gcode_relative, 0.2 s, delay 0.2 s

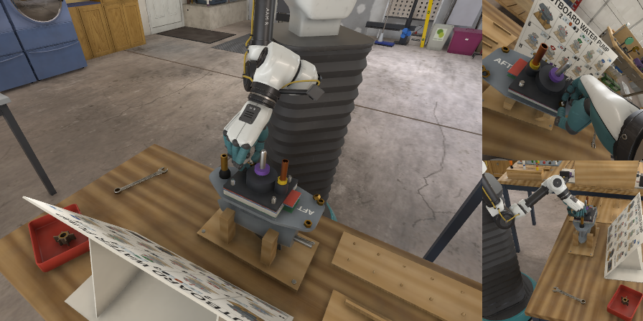R 444 -337 191, 0 0 -100, 64 -77 0, 6, tips 17 30 106, 18 60 108, 6 43 72, -10 40 64, -21 39 58. Base. Camera 891 -458 562, -77 18 -61, 21 98 1

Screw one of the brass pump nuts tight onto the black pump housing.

G91 G1 X0.7 Y0.9 Z0.0 A-0.1 B0.2 C-1.8 S0.0
M100 (thumb) 0.6 2.8 -2.9
M100 (index) 0.9 -2.7 -2.2
M100 (middle) 0.1 -0.2 -1.4
M100 (ring) 0.0 0.0 -1.0
M100 (little) -0.2 -0.1 -1.1
